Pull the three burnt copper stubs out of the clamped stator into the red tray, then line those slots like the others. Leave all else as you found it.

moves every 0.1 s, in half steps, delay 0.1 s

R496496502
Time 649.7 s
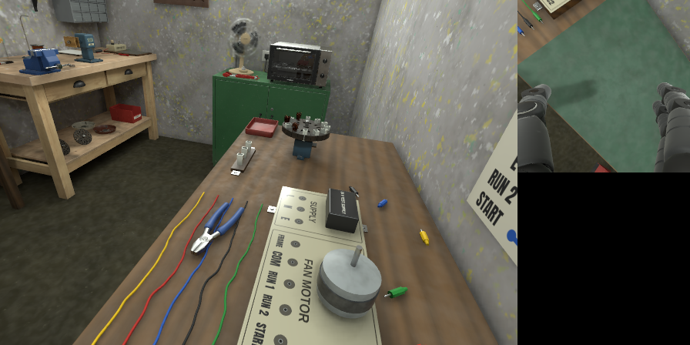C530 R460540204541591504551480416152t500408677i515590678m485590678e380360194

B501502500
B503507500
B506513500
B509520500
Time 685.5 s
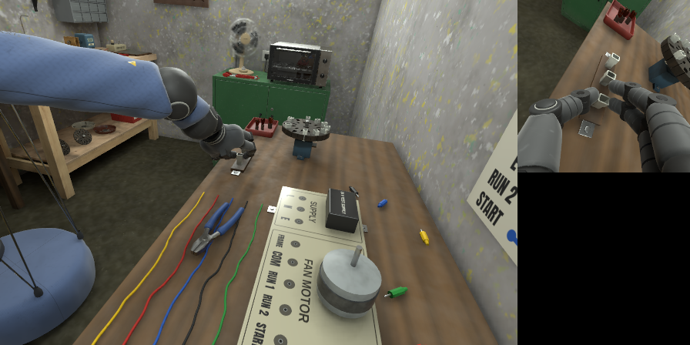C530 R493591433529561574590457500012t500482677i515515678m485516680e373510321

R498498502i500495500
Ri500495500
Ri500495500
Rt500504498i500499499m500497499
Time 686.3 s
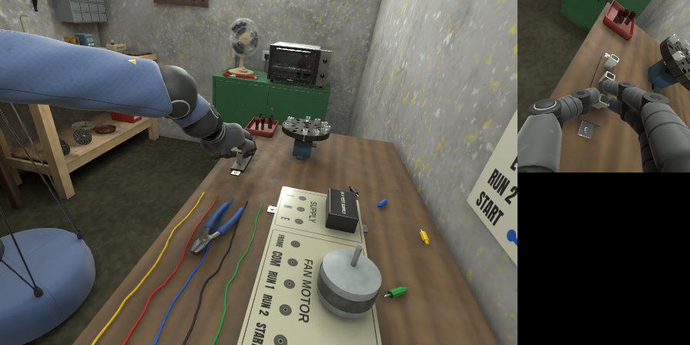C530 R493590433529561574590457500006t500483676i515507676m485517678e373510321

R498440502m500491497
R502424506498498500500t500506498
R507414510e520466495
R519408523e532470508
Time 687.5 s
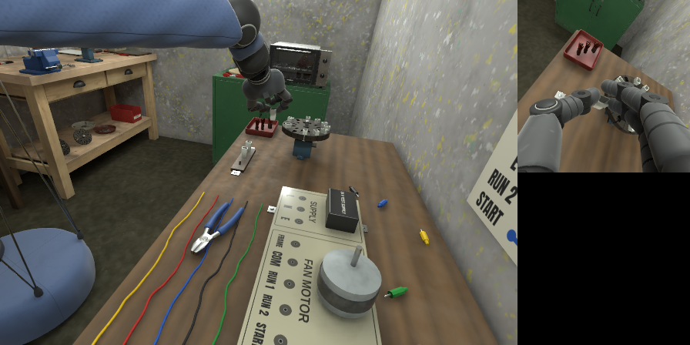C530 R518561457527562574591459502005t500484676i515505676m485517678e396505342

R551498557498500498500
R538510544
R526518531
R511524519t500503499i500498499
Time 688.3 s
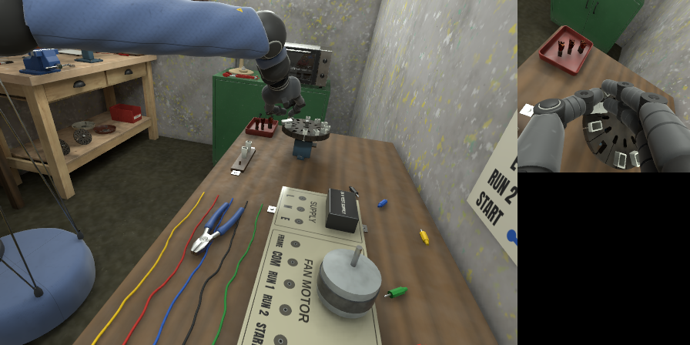C530 R530567470527563573591458503000t500488676i515506678m485510678e407506362

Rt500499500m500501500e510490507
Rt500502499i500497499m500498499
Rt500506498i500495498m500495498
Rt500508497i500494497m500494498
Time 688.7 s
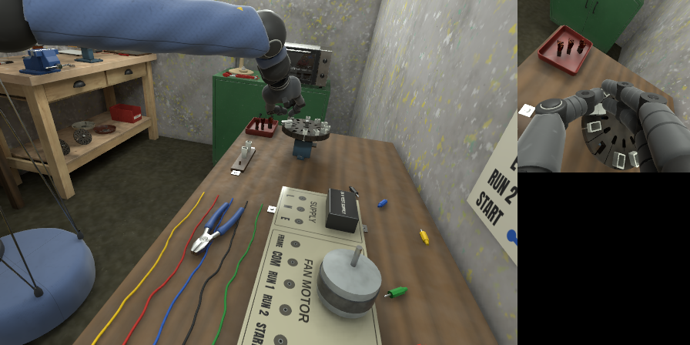C530 R530567470527563573591458503000t500490676i515505678m485508677e407505361

R498494500t500505498i500497498m500496499
R498494500496496500500t500495500i500506500m500506501
R498492500494492502500t500482501i500517501m500518501
R498492502492488504500t500476502i500524501m500519501
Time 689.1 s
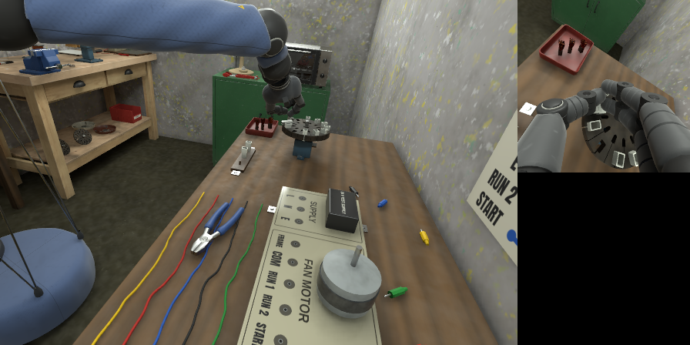C530 R530567469525564573591458505000t500490675i515507677m485508677e408504362

R498496500490488503500t500480501i500522501m500521501
R498496498488486503500
R498496496486484505500
R498494498486484505500
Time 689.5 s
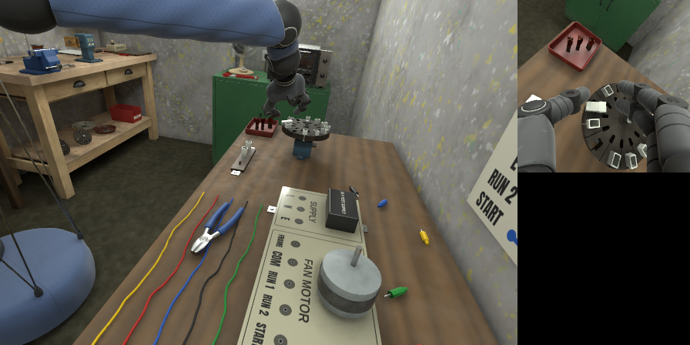C530 R530567469517569570591461516041t500467677i515531678m485531678e413498367

R498498500486484505500
R498498498486484505500
R496498500486484505500
R496500500486486503500
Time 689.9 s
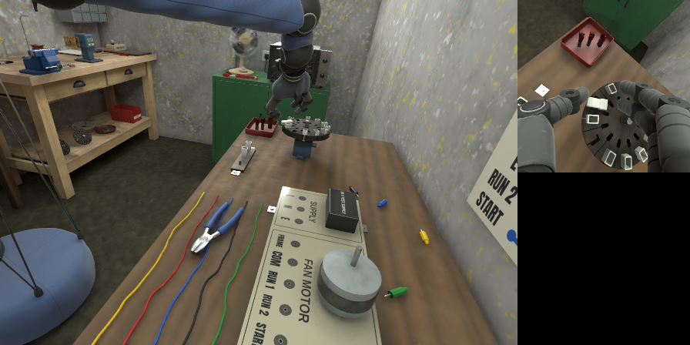C530 R530568468506576565590467530043t500467677i515532678m485532678e420489377

R496500500488486503500
R496502498490490503500
R496504500492492504500
R494508500
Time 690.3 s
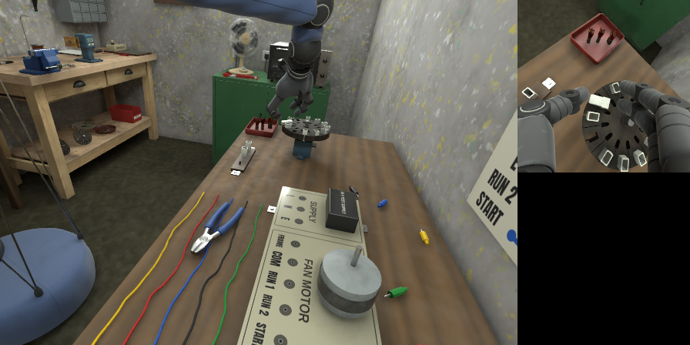C530 R530569467499580560587472539043t500467677i515532678m485532678e425482388

R494508504496498500500
R494508500
R494504502
R494500502
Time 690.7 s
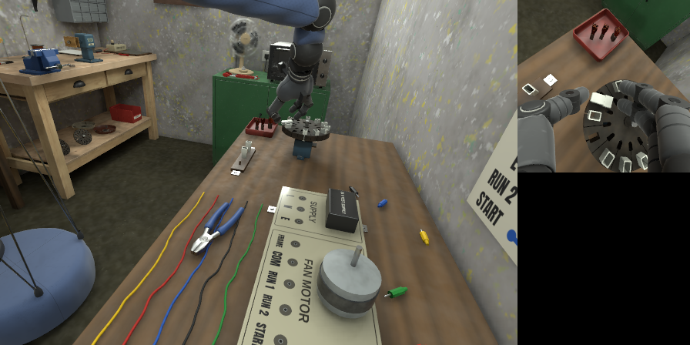C530 R530571467498581558587473541043t500467677i515532678m485532678e427480393

hold
hold
R492504504t500505500i500495500m500494500
R492510504502500498500
R492512504t500505500i500495500m500494500
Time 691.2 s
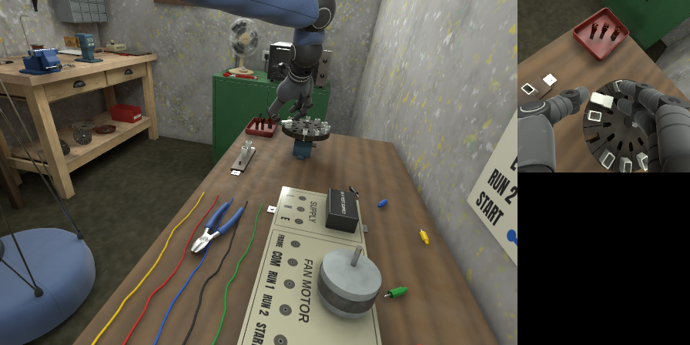C530 R530572467498581558587473541041t500467677i515531678m485531678e427481393

R494506500500500498500t500505500i500495500m500494500
Rt500505500i500495500m500494500
R492498502t500499500i500495500m500499500
Rt500499500i500495500
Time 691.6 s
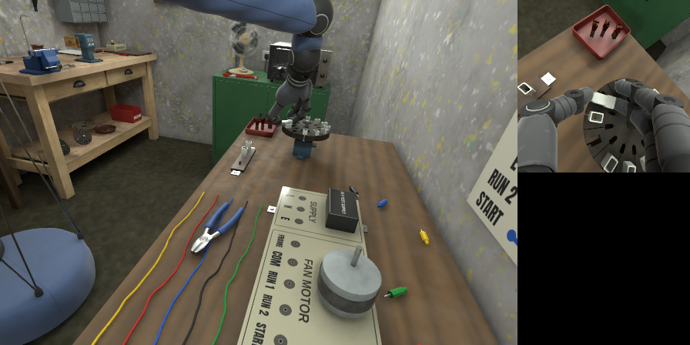C530 R530574467499581558587472541029t500473677i515525678m485525679e426482393

Ri500495500
Ri500495500
Ri500495500
Ri500495500
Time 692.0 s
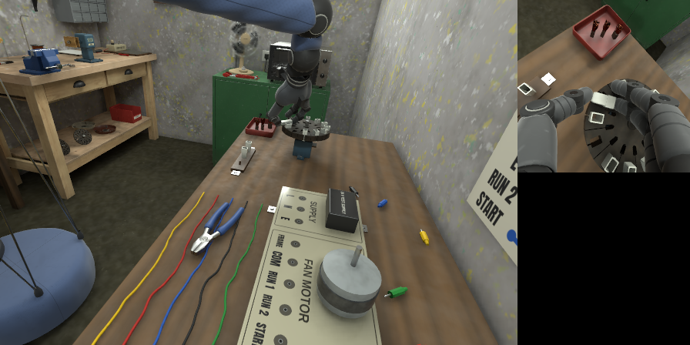C530 R530574468499581558587472541028t500472677i515519678m485525679e426483393

Ri500495500
R494492500i500494500
R494486500i500494500
R494480502i500494500
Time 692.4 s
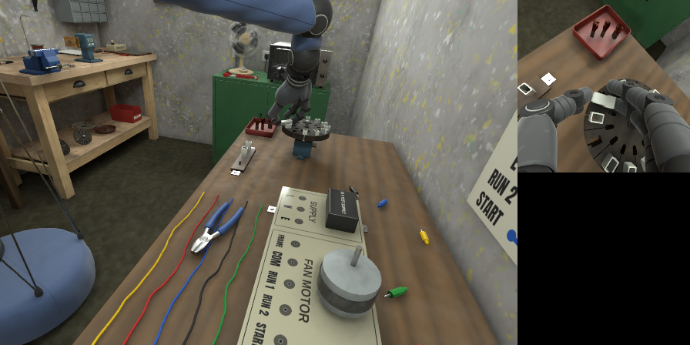C530 R530574468499581558587472541025t500472677i515513678m485526679e426482392

R494478502t500503499i500499499m500497499
R494478502t500506498i500498498m500494498
R494478502t500509498i500496498m500492498
Rt500508498i500496498m500492498
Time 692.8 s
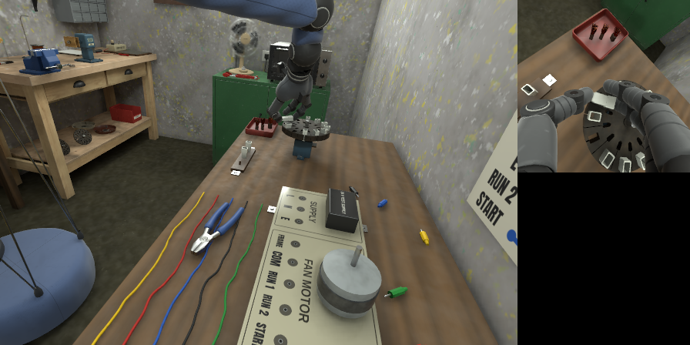C530 R530570467499581558587472541020t500474676i515508677m485525678e426481391

R494492502
Rm500490497
hold
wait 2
R492496502
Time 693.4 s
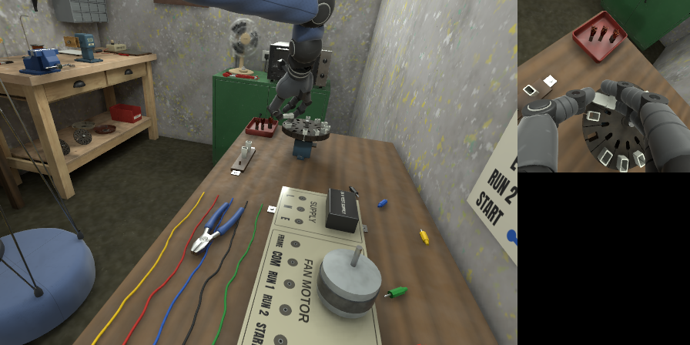C530 R530569467499581558587472541017t500476676i515505676m485525678e426481390

R490496499
hold
hold
hold
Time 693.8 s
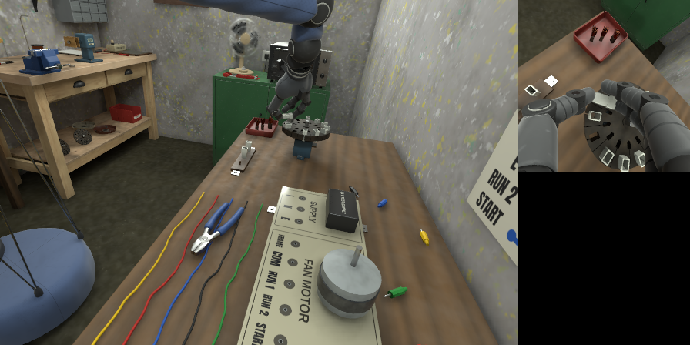C530 R529569467499581558587472541017t500476676i515505676m485525678e426481389

R491486489
R485478473
R481478451496498500500e498480464
R473484436494496502500e500464456
R470486418490496501500e499460448
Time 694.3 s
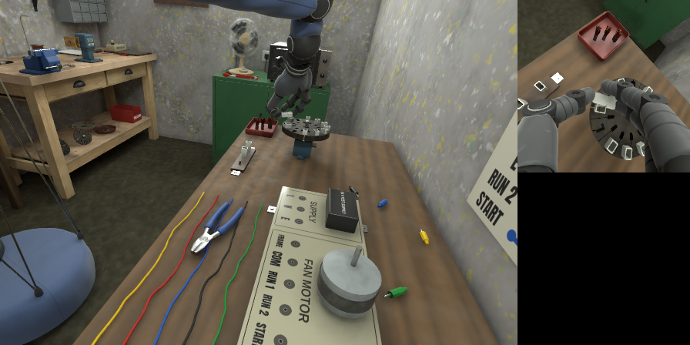C530 R527567462499582557586472542017t500476676i515505676m485525678e425480382

R465494406488496503500e495458446
R463500400486494503500e495456452
R463512400486494503500e496462460
R467536412486494503500e499484482
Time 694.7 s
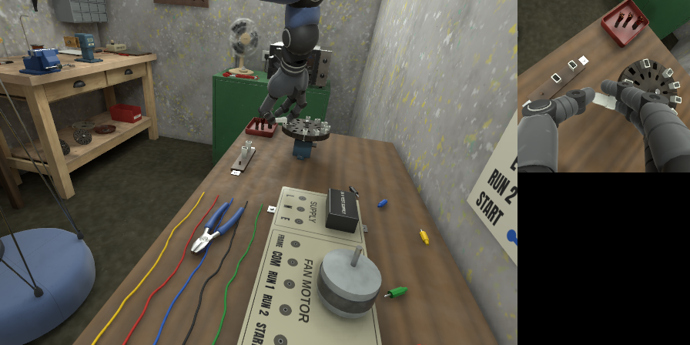C530 R521566443496586550585477547017t500476676i515505676m485525678e422472366

R472562428486494503500
R481576453488494503500
R487580473488494503500
R491576489488496501500
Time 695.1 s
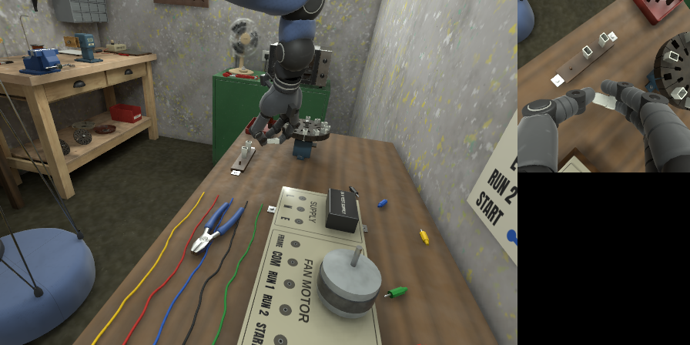C530 R516577427492590542584483552017t500476676i515505676m485525678e420471362

R494566498490496501500
R494552500
R496542502
R494532500
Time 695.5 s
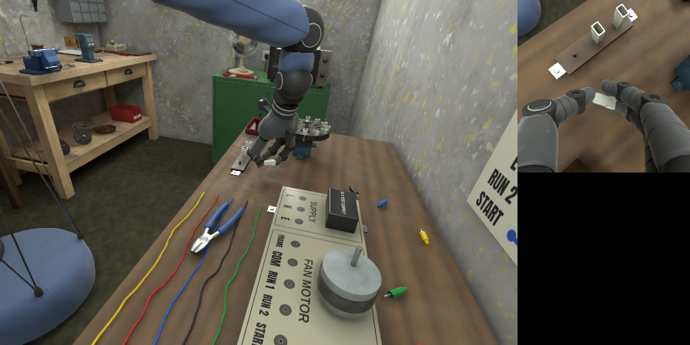C530 R515592425489592537583488555017t500476676i515505676m485525678e422477371

R496522500
R496510502
R496502502498500498500
hold
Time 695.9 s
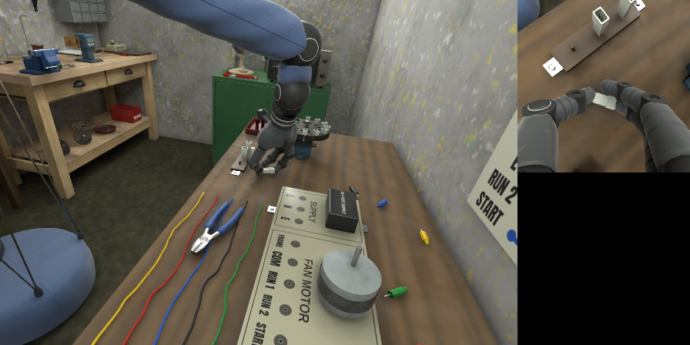C530 R515597425489592536583488555016t500476676i515505676m485525678e423480374

hold
R496488502
R496472504
R496450502502500500500
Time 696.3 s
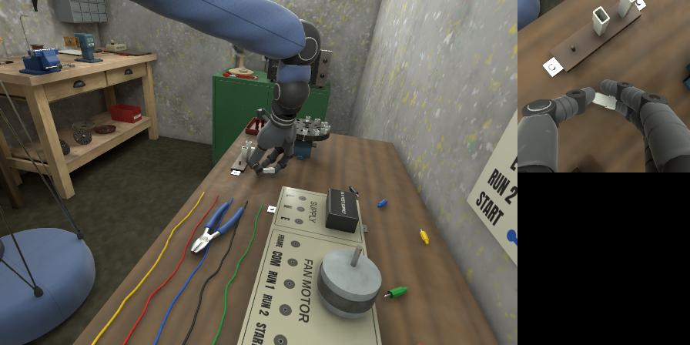C530 R515597425489593536582488555016t500476676i515505676m485525678e423479374

R496432502506500498500
R496416504510502499500
R497408512512502499500e503466476
R508406531516500499500
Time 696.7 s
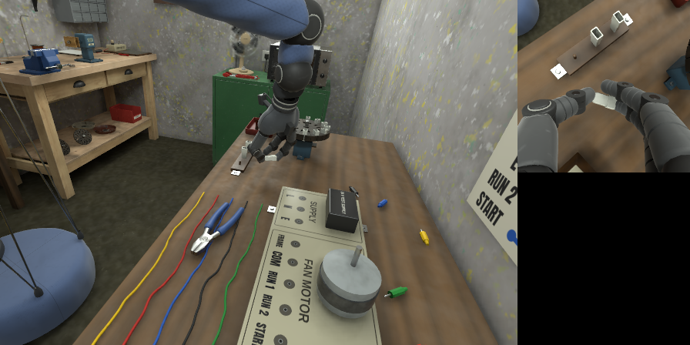C530 R515585425490592539583486554016t500476676i515505676m485525678e421475365

R517414549516500499500
R524438569516500499500
R528462580514500499500
R528484580514502499500
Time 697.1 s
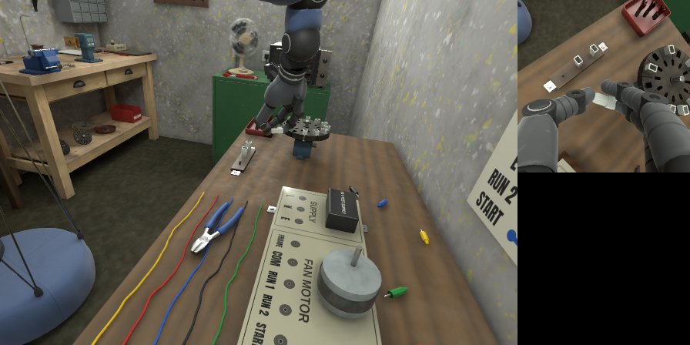C530 R519568435492587548583479552016t500476676i515505676m485525678e422469365

R526492574514502499500
R522496565512502499500
R519496559510502497500
R515500553
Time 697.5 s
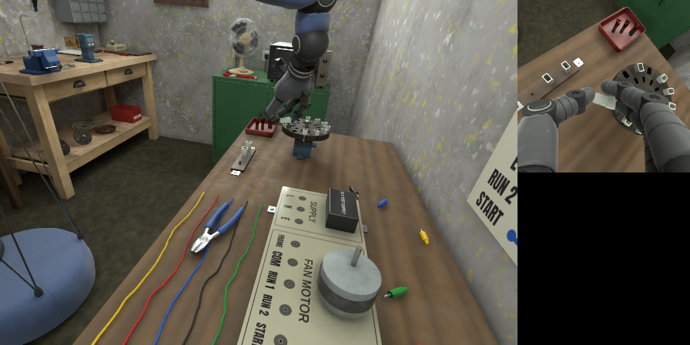C530 R526566450493582557583474549016t500476676i515505676m485525678e426470379

R512504543504500498500
R508508534
R503516522
R497514512
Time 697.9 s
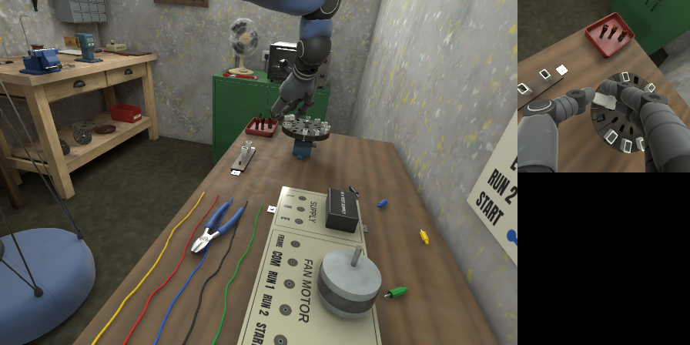C530 R530568459493580560583471548016t500476676i515505676m485525678e429471391

R492512504
hold
hold
R492496502
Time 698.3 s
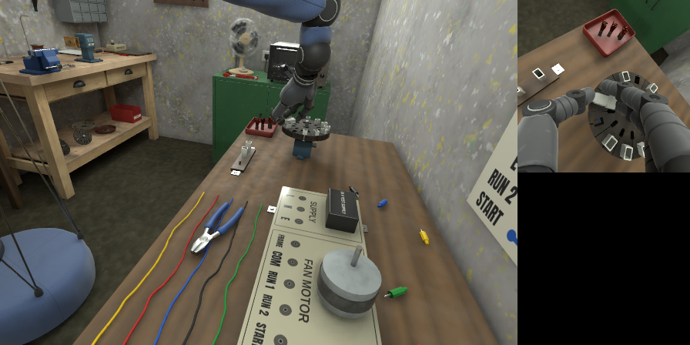C530 R531571461494580560583471548016t500476676i515505676m485525678e429472394

hold
hold
hold
hold
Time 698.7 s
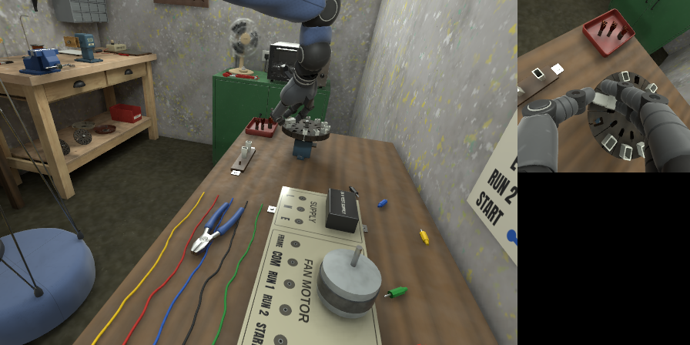C530 R531571461494580559583471548016t500476676i515505676m485525678e429472395

R490498501
R488498501
hold
hold
hold
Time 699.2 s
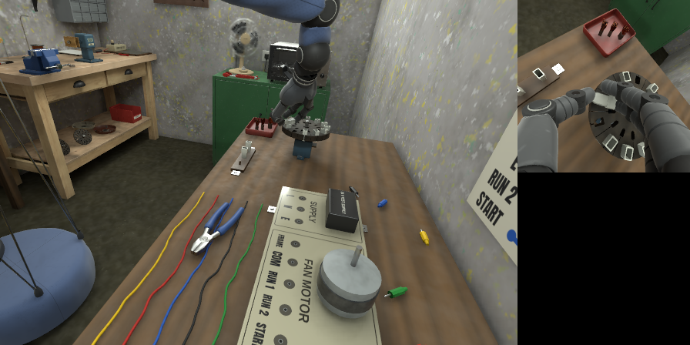C530 R530571461494580559583471548016t500476676i515505676m485525678e429472394

Rt500502499m500495498
R490496499t500499500m500499500
R490484499t500499500i500502500m500502500
R490472499500502500500t500498500i500503500m500503500
R490464503498508502500t500497500i500505500m500504500
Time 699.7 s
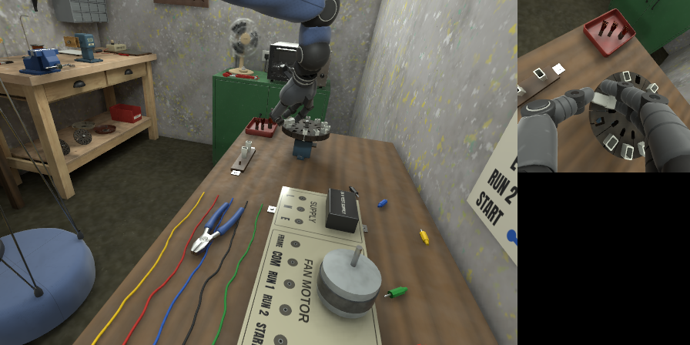C530 R530570460494580559583471548019t500474676i515505675m485526679e429472392

R492466502494518504500t500492500i500514501m500507500
R494474504490528505500t500494500i500521502m500505500
R494484504488534505500t500498500i500519502m500501499
R496488506488536505500
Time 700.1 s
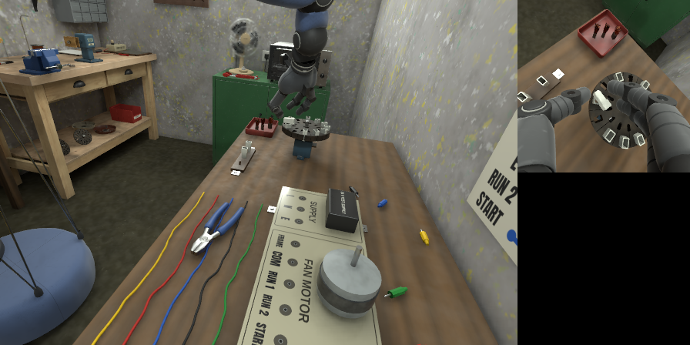C530 R530564460499583556589475539035t500468676i515518676m485532679e427472382

R498486504486536505500i500506501
R498490506486536505500m500499500e502500498
R500490506486536505500e502496504
R502492506486536505500t500499500
